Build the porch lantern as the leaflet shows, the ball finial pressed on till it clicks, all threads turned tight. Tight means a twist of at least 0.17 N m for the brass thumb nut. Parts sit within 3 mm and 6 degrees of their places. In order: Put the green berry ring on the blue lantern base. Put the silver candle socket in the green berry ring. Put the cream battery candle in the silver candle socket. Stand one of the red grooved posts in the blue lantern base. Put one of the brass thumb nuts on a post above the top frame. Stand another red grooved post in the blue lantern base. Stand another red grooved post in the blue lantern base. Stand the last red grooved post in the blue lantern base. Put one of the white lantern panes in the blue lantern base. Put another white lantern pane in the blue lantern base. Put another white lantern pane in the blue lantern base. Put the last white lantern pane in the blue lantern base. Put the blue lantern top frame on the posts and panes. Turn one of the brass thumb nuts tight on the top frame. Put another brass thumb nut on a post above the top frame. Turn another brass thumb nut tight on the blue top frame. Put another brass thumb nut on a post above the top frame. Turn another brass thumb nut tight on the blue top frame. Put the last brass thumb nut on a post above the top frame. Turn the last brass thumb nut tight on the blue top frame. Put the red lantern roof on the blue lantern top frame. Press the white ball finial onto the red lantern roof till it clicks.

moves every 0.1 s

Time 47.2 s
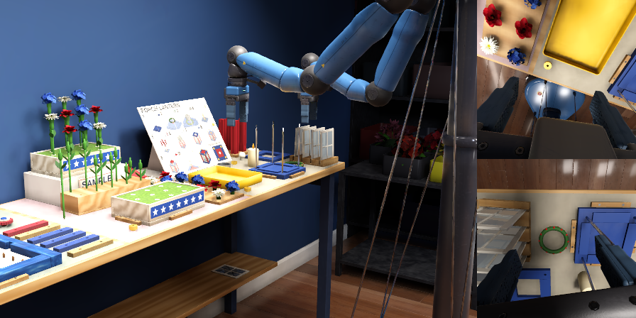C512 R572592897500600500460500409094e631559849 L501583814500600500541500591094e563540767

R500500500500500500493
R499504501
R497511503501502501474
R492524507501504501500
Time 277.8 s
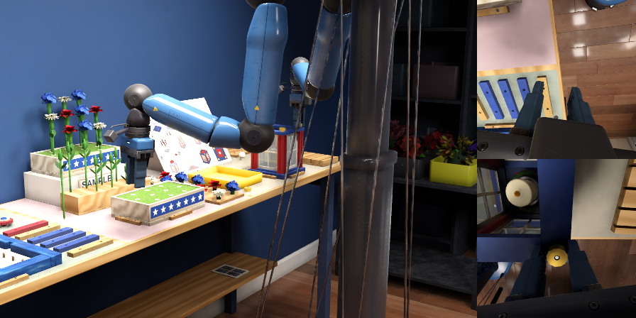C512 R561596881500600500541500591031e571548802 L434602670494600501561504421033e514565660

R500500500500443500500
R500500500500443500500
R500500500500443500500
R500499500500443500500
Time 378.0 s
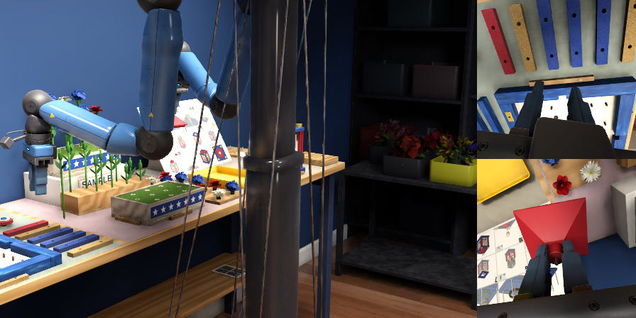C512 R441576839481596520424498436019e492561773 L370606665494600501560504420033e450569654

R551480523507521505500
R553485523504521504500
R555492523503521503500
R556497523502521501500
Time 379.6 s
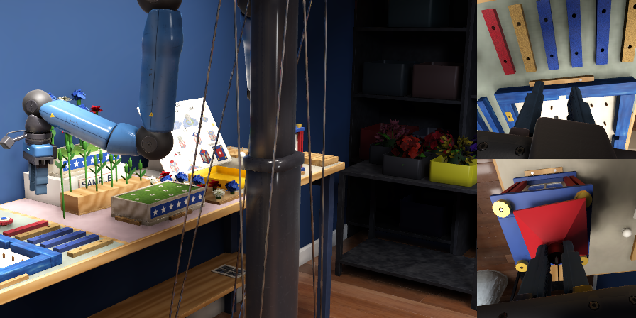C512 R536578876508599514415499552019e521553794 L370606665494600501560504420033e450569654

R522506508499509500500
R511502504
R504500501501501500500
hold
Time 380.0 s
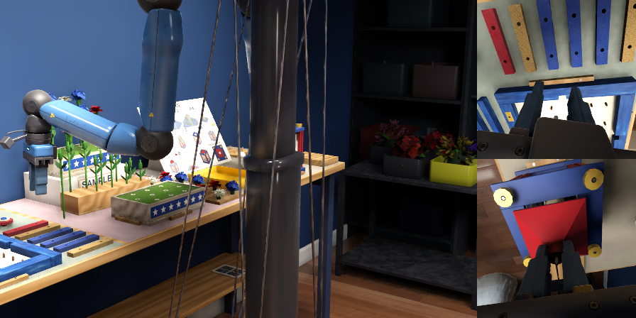C512 R540580878508599514418499557019e524551796 L370606665494600501560504420033e450569654

R499499500
hold
hold
R499509501
R499517501
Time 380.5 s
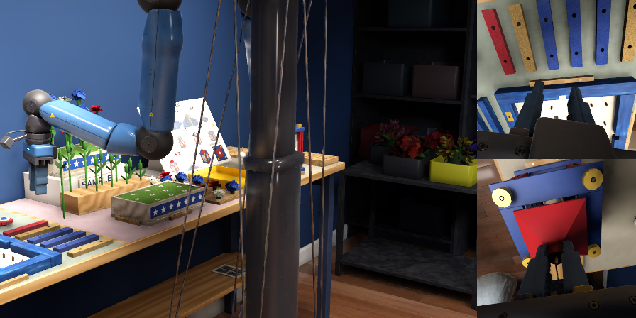C512 R540580878508599514418499557019e524551796 L370606665494600501560504420033e450569654

R499517500
R499512499
hold
R500501500
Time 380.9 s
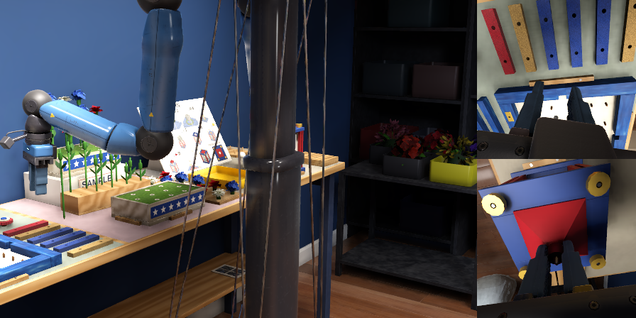C512 R540587878508599514418499557019e523552794 L370606665494600501560504420033e450569654

hold
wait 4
R501500501
hold
hold
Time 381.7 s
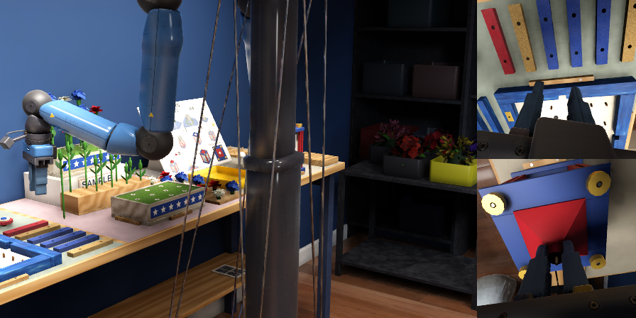C512 R540587878508599514418499557019e523552795 L370606665494600501560504420033e450569654

hold
R500500500500500500515
hold
hold
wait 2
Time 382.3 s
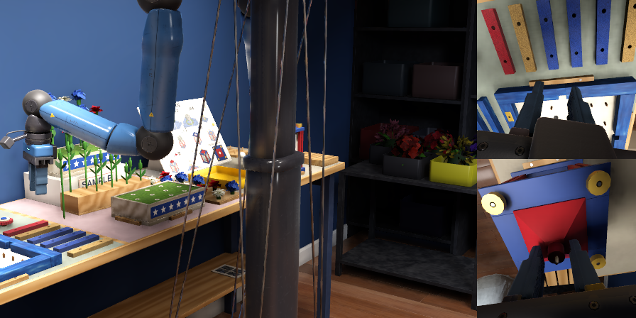C512 R540587878508599514418499557034e523552795 L370606665494600501560504420033e450569654

R500500500
R500494500
R500483500
R500471500502500499506
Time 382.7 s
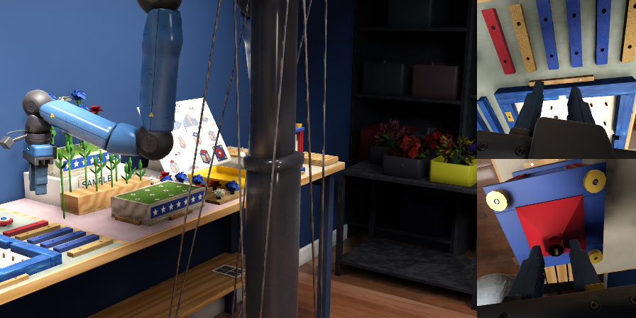C512 R540582879509599514418499557034e524551796 L370606665494600501560504420033e450569654

R500463501504500499500
R500465501505500499508
R501474501505500499500
R501486501
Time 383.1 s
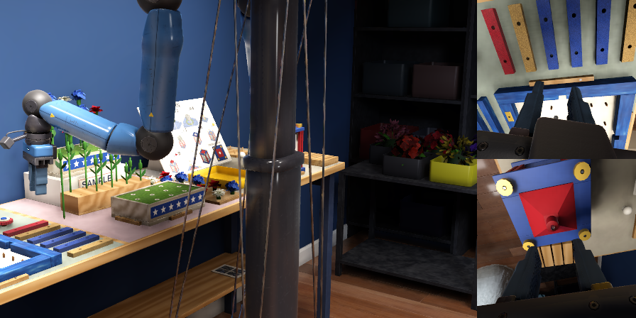C512 R540569879510597521418496556042e524550797 L370606665494600501560504420033e450569654

R501494501
hold
hold
hold
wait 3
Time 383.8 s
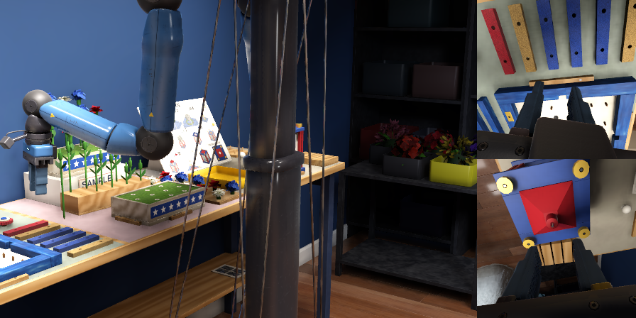C512 R540568879510597521418496557042e524550798 L370606665494600501560504420033e450569654

hold
B500498500
B500495500
R500500500 B499491500
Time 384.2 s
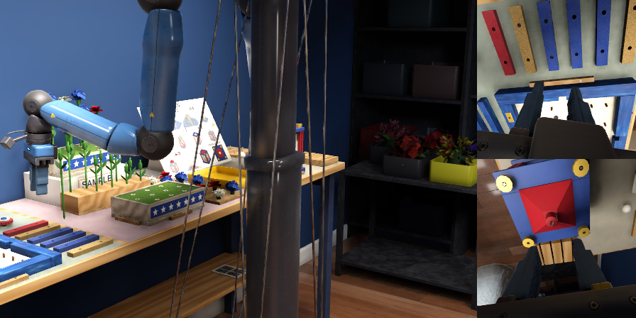C512 R540568880510597521418496557042e524550799 L371606665494600501560504420033e450569654

B498487500
B498483500
B498479500
B498476501
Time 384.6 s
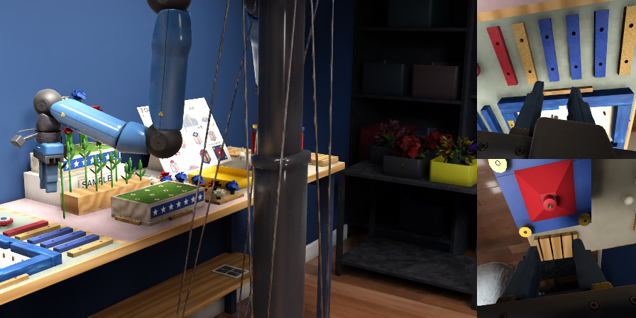C512 R545568885510597521418496557042e529550804 L375606671494600501560504420033e455569660

B497473501
B497470500
B496467500
B496464500
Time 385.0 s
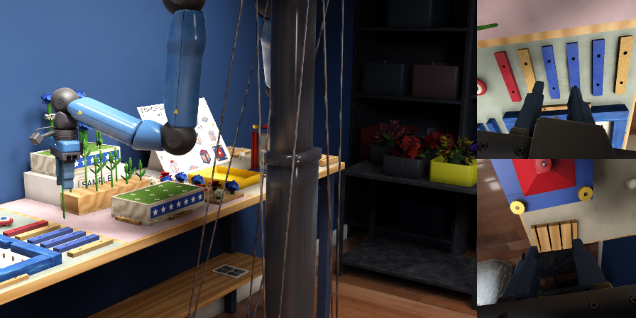C512 R554568897510597521417496556042e537550814 L385606682494600501560504420033e464569670

B496461501
B496459501
B495457500
B495454500
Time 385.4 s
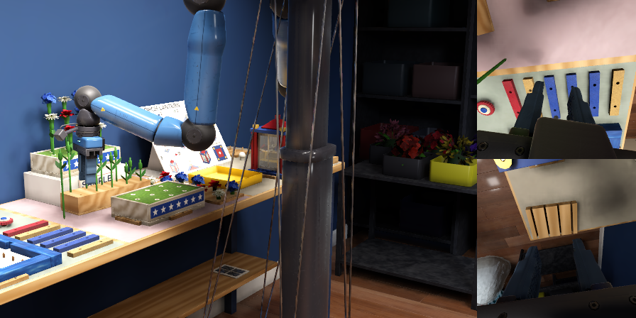C512 R565568910510597521417496556042e549550828 L396606695494600501560504420033e475569684

B495452501
B495451501
B494450500
B494448500
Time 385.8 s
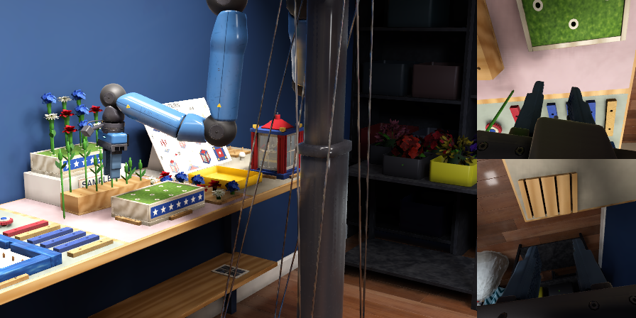C512 R578568926510597521417496556042e563550845 L410606711494600501560504420033e490569701

B495447501
B495447501
B494447500
B494447500
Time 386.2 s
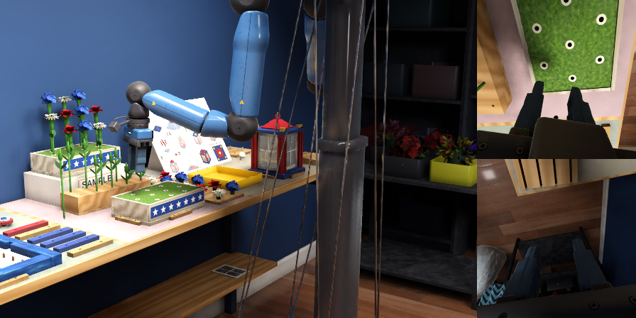C512 R595568947510597521417496556042e578550863 L427606732494600501560504420033e505569719

B494447501
B495448501
B495448500
B495449500
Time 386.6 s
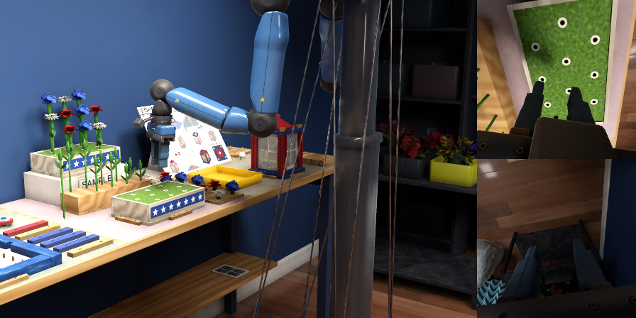C512 R610568965510597521417496556042e593550882 L442606750494600501560504420033e520569737

B494451501
B495452501
B495454500
B495456500
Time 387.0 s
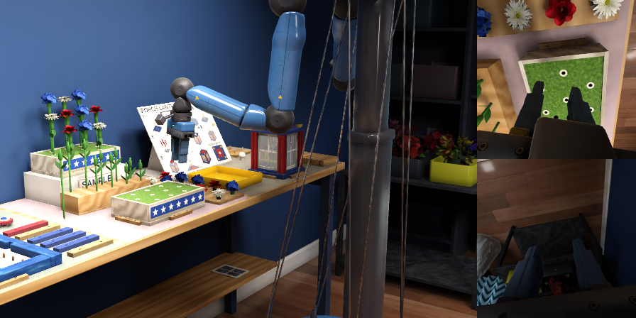C512 R623568982510597521417496556042e606550898 L456606766494600501560504420033e534569754

B495459501
B496460501
B496463500
B496466500
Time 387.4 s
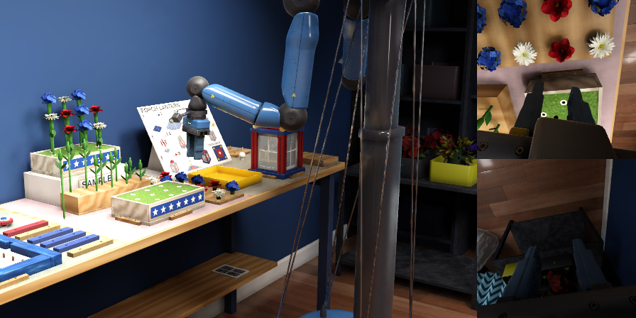C512 R634568995510597521417496556042e617550912 L467606779494600500560504420033e545569767

B497469500
B497472501
B497476500
B498479500
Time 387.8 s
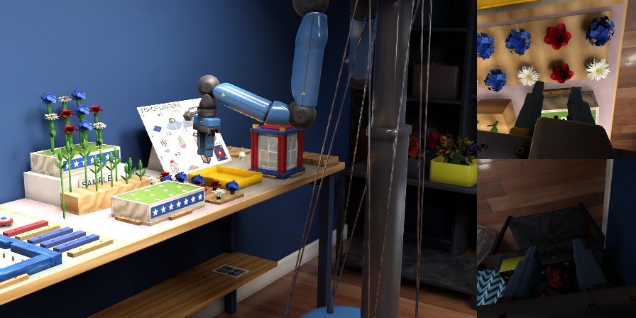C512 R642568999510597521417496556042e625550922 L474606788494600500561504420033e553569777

B499483500
B499486501
B499490500
B499494500
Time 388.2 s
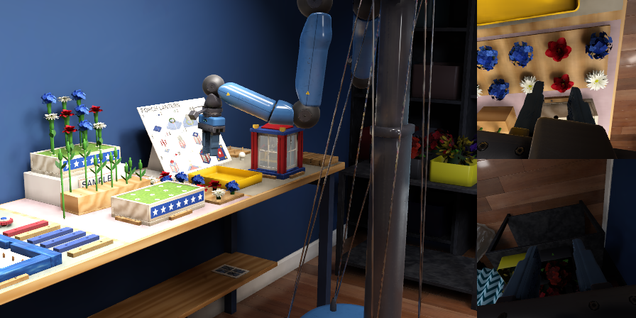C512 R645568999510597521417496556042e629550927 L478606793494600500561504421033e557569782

hold
hold
hold
hold
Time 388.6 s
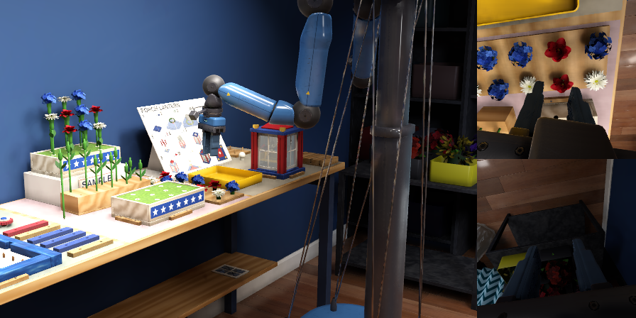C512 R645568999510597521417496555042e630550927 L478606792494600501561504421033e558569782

hold
hold
hold
hold
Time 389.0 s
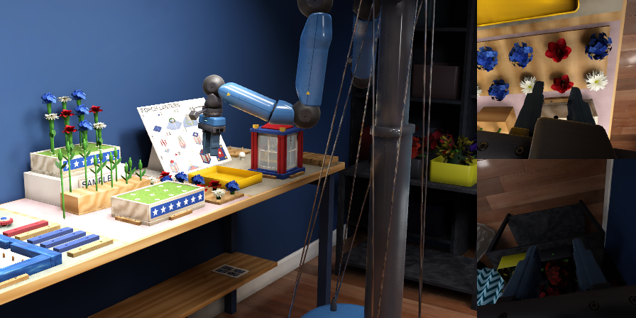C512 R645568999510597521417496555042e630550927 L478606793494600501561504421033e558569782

L500500499
hold
R499500499
R491504496501501501500
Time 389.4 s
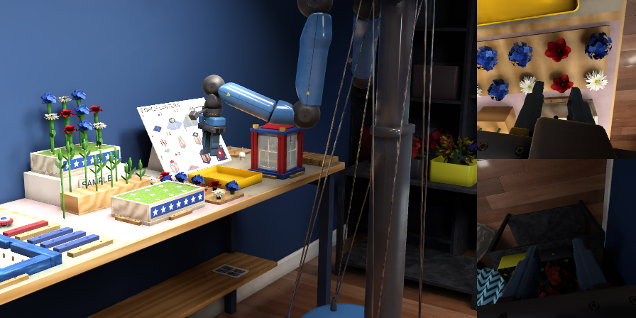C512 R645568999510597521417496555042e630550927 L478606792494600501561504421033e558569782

R480509491502502502500
R467514485501503504500
R457518480500504505500
R451520477499504506500
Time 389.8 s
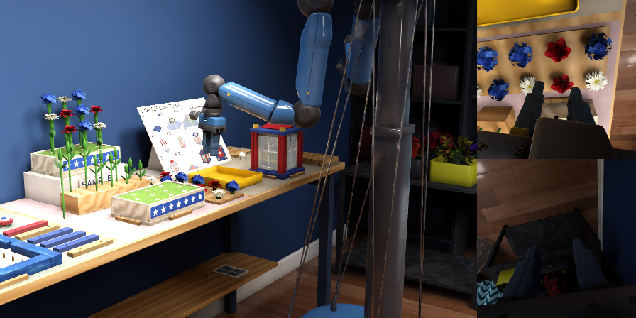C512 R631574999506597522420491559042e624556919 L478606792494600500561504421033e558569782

R450521475497505507500
R450522475496505507500
R450522476496505507500
R450522476495505507500
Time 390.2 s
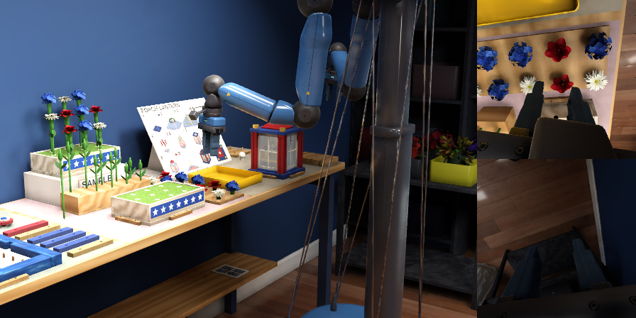C512 R606585990496599517427486566042e618561910 L478606792494600501561504421033e558569782

R450521475493504506500
R451521475492504505500
R452521475492505505500
R451521475493505505500
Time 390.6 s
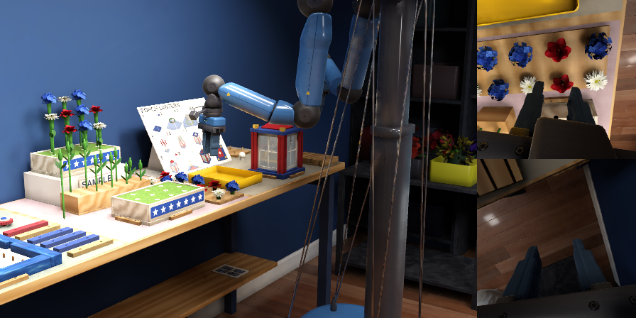C512 R584594978490599505433489573042e613563904 L478606792494600501561504421033e558569782

R451521476494505505500
R450521476495505506500
R450521475495505506500
R450521475495504506500
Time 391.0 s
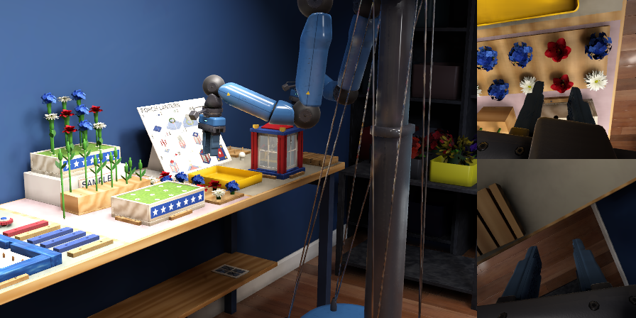C512 R562604967483598498439491579042e609564899 L478606792494600501561504421033e558569782

R450521476495504506500
R449521476495505505500
R449520476495505505500
R449520476495505505500
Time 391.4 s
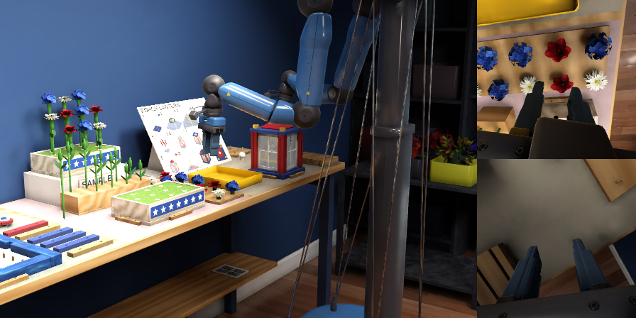C512 R540614956476597492446493584042e603563897 L478606792494600501561504421033e558569782

R450521476495505505500
R450521477495505506500
R450520477495505505500
R451519477495505505500
